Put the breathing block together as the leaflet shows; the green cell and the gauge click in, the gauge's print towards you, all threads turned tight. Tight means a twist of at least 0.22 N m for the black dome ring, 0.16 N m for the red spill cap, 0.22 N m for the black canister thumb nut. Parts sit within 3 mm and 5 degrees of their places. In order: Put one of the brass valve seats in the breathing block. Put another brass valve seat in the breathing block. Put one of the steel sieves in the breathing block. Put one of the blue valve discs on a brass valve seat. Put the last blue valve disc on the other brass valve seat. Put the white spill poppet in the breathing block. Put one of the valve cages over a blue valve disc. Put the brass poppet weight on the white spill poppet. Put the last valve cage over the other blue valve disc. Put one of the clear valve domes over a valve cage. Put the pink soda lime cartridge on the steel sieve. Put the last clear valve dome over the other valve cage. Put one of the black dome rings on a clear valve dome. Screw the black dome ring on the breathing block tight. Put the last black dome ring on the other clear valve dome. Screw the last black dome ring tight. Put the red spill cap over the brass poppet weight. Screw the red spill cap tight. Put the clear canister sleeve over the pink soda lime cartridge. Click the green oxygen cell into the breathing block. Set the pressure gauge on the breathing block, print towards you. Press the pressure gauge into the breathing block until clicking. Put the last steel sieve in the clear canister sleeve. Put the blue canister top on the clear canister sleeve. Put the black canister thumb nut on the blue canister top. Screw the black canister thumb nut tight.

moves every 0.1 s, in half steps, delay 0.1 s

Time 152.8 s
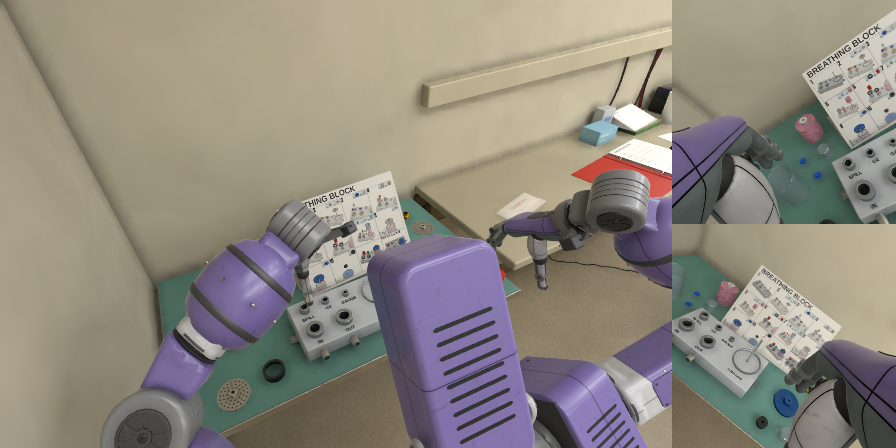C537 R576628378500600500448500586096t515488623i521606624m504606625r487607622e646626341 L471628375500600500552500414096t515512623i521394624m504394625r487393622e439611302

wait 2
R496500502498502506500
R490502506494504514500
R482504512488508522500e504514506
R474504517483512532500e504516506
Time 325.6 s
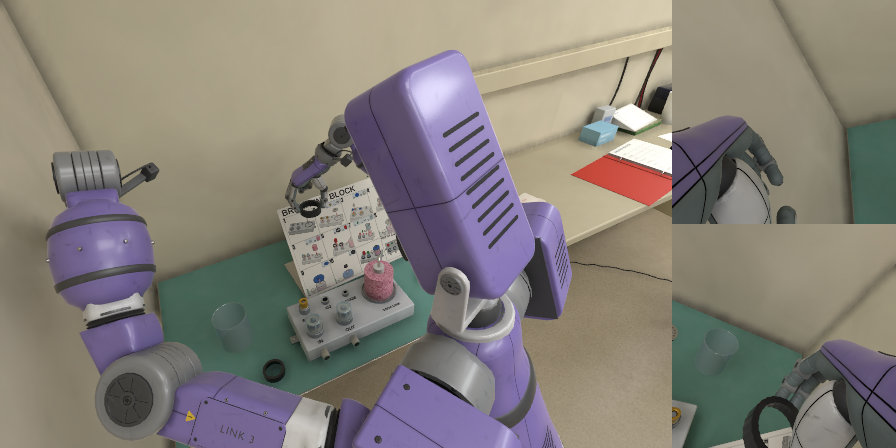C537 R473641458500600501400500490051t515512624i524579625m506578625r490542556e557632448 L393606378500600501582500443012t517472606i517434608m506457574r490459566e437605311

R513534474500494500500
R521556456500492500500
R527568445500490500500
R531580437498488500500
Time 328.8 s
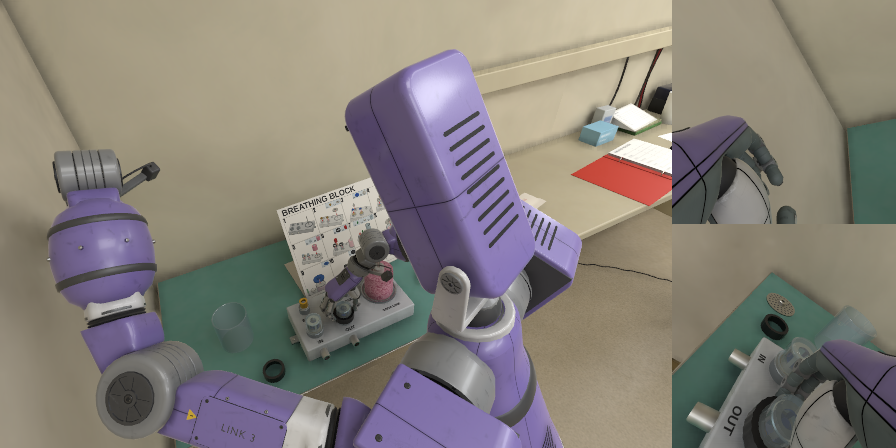C537 R491707420501600501406501465051t515512625i524579625m506578625r490543556e586654438 L393606378500600501582500443012t517472606i517434608m506457574r490459566e437605311

R498502500500574500500
R500502500500594500500
R498502502500596500500
R498502502500596500500
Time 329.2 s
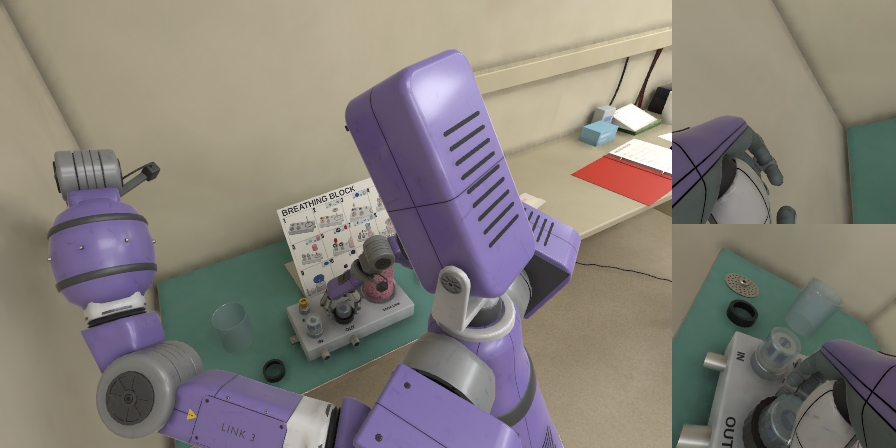C537 R491707420502600500400502504051t515511625i524578625m506578625r490543556e588658435 L394606379500600501582500443012t517472606i517434608m506457574r490459566e437605311

R498502502500596500500
R498502502500596500500
R498500500502592500500t501511499i500496500m500496500
R498500500502564500500t501504500i500499500m500499500
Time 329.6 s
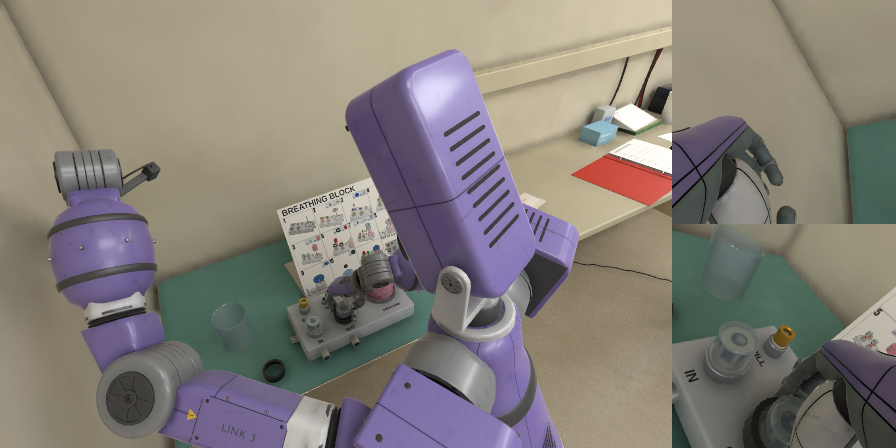C537 R491707420501600499424502565051t515511625i524577625m506577625r490543556e581673424 L394606379500600500582500443012t517472606i517434608m506457574r490459566e437605311

R498500500502532500500t501500500i500501500m500501500
R498502500500508500500t502499500i500502500m500501500
R498500500500490500500t502499500i500502500m500502500
R498500500500454500500t501498500i500503500m500502500e535464537
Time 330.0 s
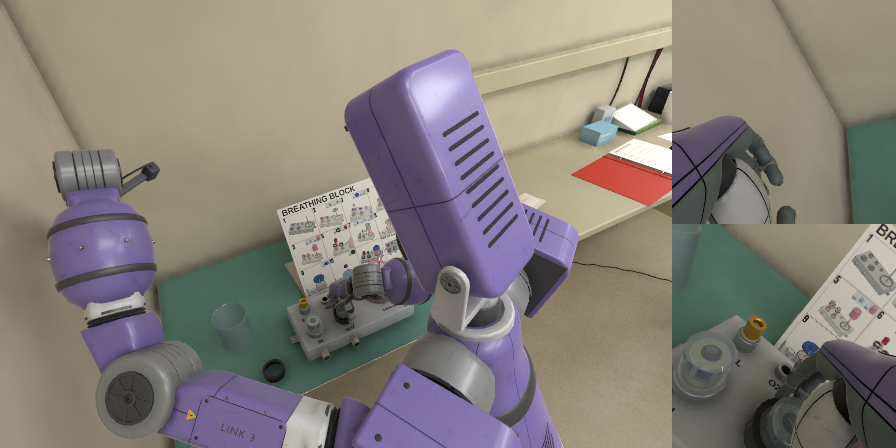C537 R491707420501600499446501584055t514509625i524579625m506579625r490543556e575679418 L393606379500600500582500443012t517472606i517434608m506457574r490459566e437605311

R500500500500420500500t501495500i500507500m500507500r500499502
R502500500500402500500m500507500r500499505
R502500500498400500500t500498500r500499505
R500498500498398500500t500502500r500499505
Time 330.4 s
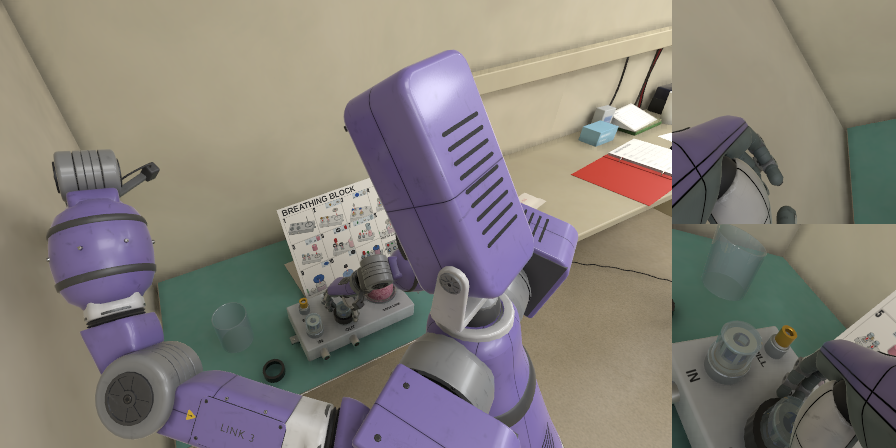C537 R491707420502600500413502550065t515505625i524585625m506585625r490542558e584669428 L393606379500600501582500443012t517472606i517434608m506457574r490459566e437605311

R500498498498398502500r500499505
R500498500498398502500r500499504
R502498502498398502500r500499503
R500498502498398500500
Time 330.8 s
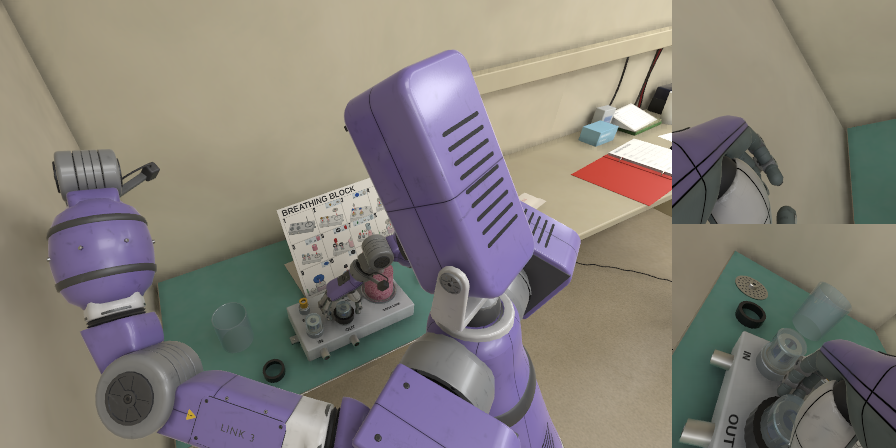C537 R491707420502600501402502481065t515506625i524586625m506587625r490541564e587655437 L393606379500600501582500443012t517472606i517434608m506457574r490459566e437605311

R500498500498396500500
R500498498498398500500
R500500498498396502500
R500500498500398500500
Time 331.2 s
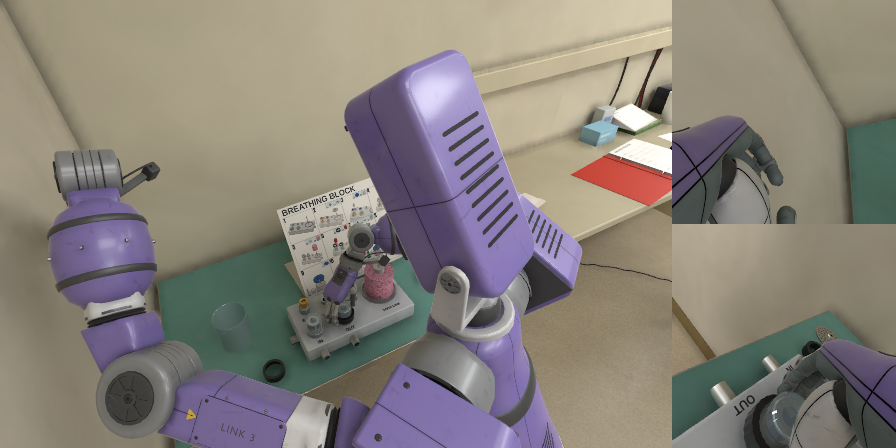C537 R491707420501600502439502421065t515506625i524586625m506587625r490540566e576654440 L393606379500600500582500443012t517472606i517434608m506457574r490459566e437605311

R500500500500398500500
R502500502500398500500
R502500502500400498500t500502500i500497500m500497500
R502500502502426498500t500504500i500495500m500495500
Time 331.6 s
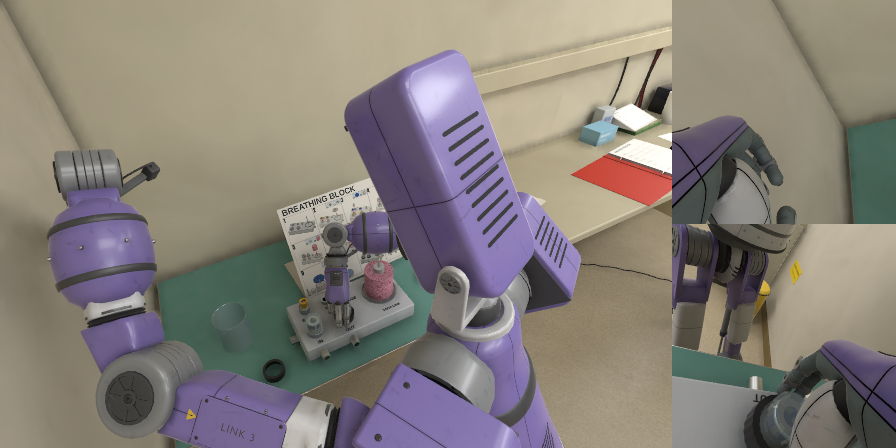C537 R491707420499600501505501400065t515506625i524586625m506587625r490540566e559656439 L393606379500600500582500443012t517472606i517434608m506457574r490459566e437605311

R500500500502458498500i500495500m500495500
R500500500502482500500t500504500i500495500m500495500
Rt500504500i500495500m500495500
Rt500504500i500499500m500498500
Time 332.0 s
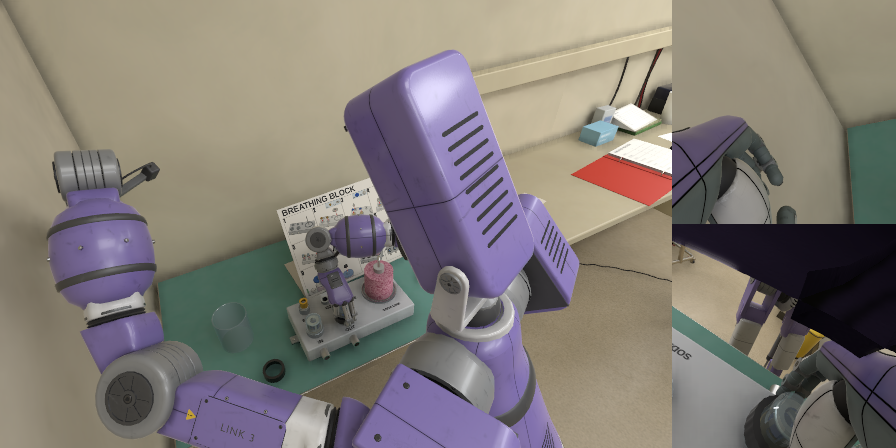C537 R492707420499600501541501409056t515510625i524581625m506581625r490540566e550655438 L393606379500600500582500443012t517472606i517434608m506457574r490459566e437605311

Rt499500500
R500500502500508500500t500505500i499497500m500497499r500500499
R500502502500542500500t500510499i499494500m500494499r500500497
R500502502500582500500t501512498i499492499m500493498
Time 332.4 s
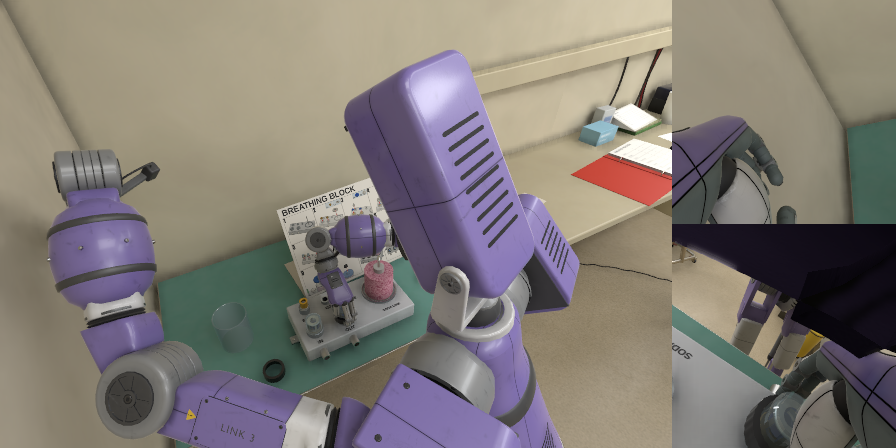C537 R492707420499600501540501408054t515512625i524581625m506581626r490540566e550655438 L393606378500600501582500443012t517472606i517434608m506457574r490459566e437605311

R500502500500606500500r500500497
R500500500500610500500t501512499i499491499m500491499r500500497
R500500502500610500500m500492499e598486504
R500500502500612500500r500500497
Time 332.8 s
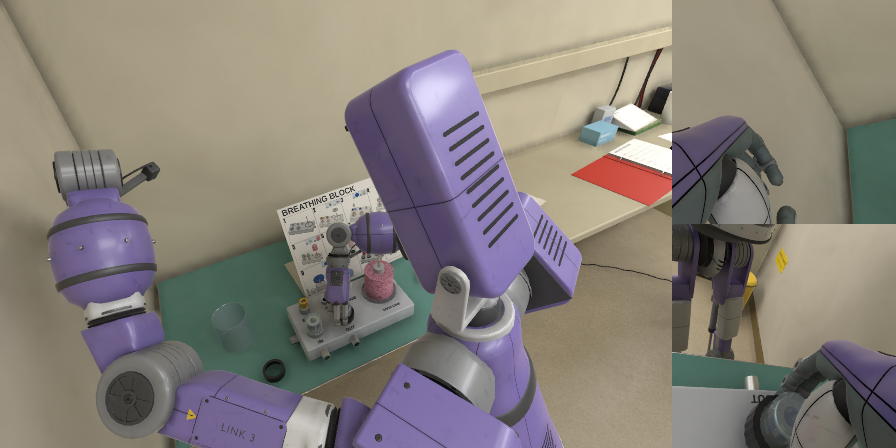C537 R492707420500600502477502403052t515513624i524580625m506580625r490540562e566656439 L394606379500600501582500443012t517472606i517434608m506457574r490459566e437605311

R500500502500612500500
R500502502500606502500r500501497
R500502500500606502500e558508481
R500500500500606500500
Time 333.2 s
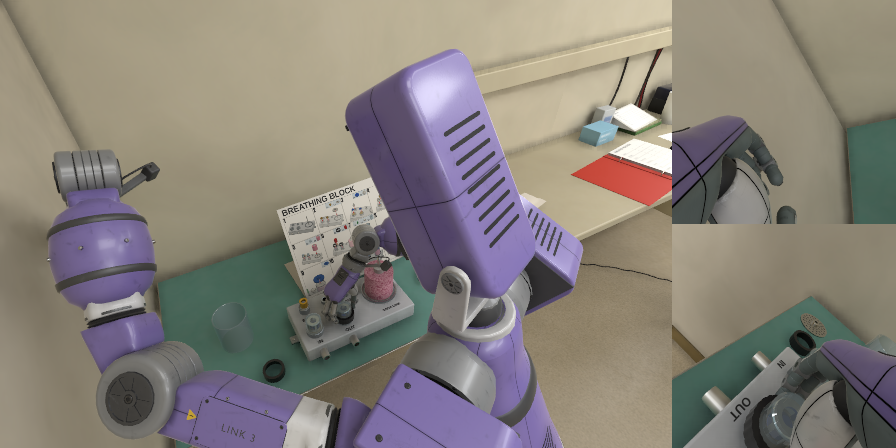C537 R491707420502600501416502446052t515513625i524580625m507579625r490541558e583653439 L393606378500600501582500443012t517472606i517434608m506457574r490459566e437605311

R500502500500608500500r500501499e523550462
R500502500500610500500
R500500500502610502500
R500500502502610500500i500493500m499494499r499501499
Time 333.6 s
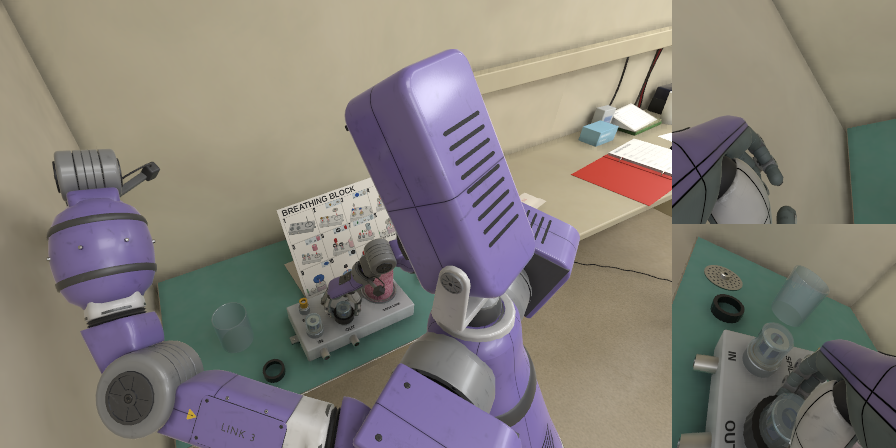C537 R491707420502600500402502519051t515512625i524579625m507579625r490542557e588661432 L393606379500600501582500443012t517472606i517434608m506457574r490459566e437605311

R500500502500610500500
R500500500500608500500t501512499i500495500m500495499
R500500500502578498500t500505500i499498500m500498500r501500500
R498500500502540498500t500501500i499501500m500501500r501499501
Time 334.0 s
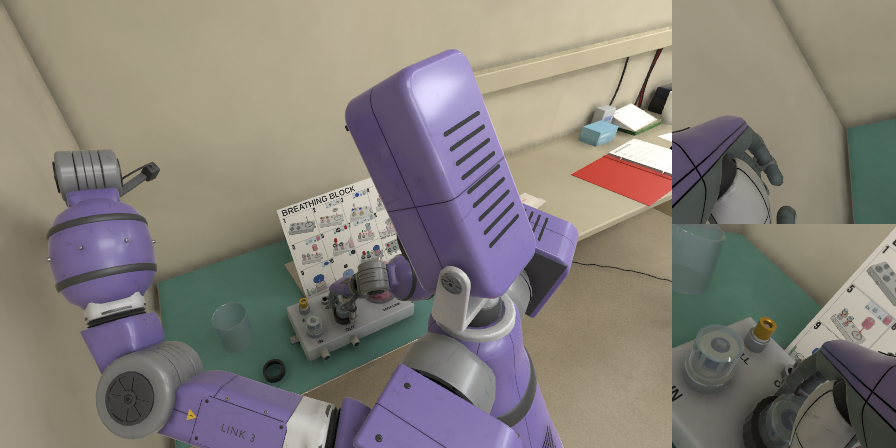C537 R492707420500600498443501582052t515512625i524578626m506578625r489543556e577679418 L393606378500600501582500443012t517472606i517434608m506457574r490459566e437605311

R498502498t500499500i500502500m500501500
R500502498500494498500t501499500i500503500m500502500
R500500498500458498500t501499500i500503500m500503500
R502500498500418500500t501496500i500505500m500505500e565444559
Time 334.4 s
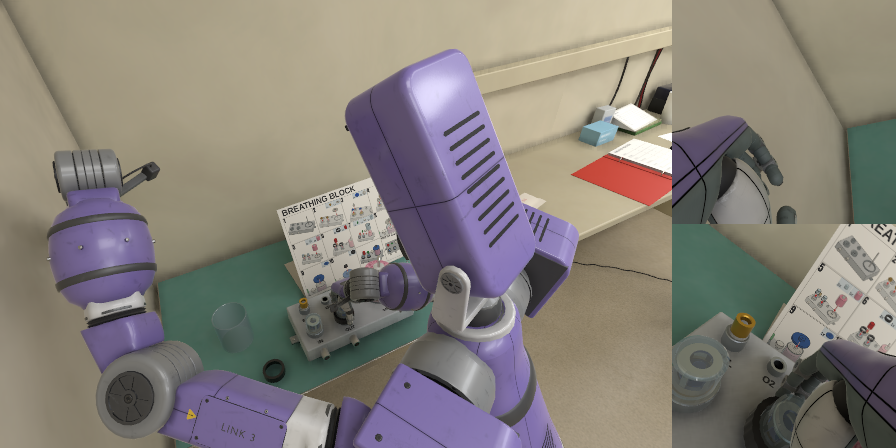C537 R492707420501600499457501590056t514510625i524581626m506580625r490542557e573682414 L394606379500600501582500443012t517472606i517434608m506457574r490459566e437605311

R502502500500396500500i500505500m500506500r500499504
R504502500498388500500t500498500r500499505
R502500500498386500500r500499506
R500498500498388500500r500499505
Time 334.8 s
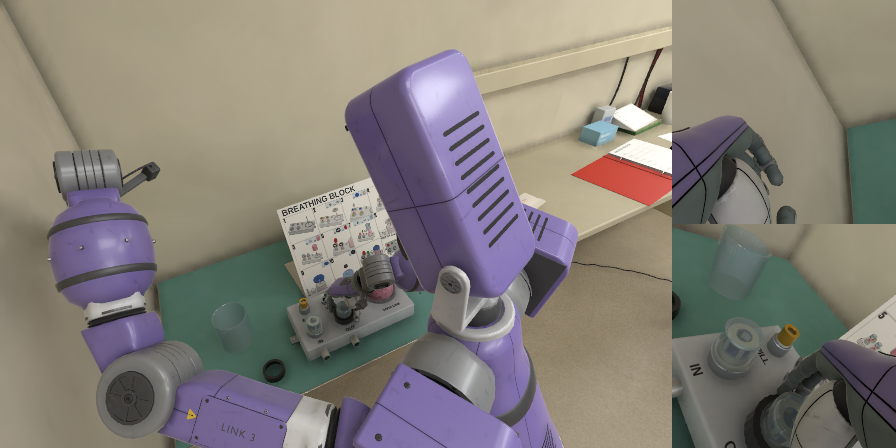C537 R492707420502600500411502546065t515506625i524586626m506586625r490541560e585669427 L394606379500600501582500443012t517472606i517434608m506457574r490459566e437605311

R500498500498392502500r500499504
R500498502496394502500e479434546
R500498502498394502500e459448541
R498498504498394500500
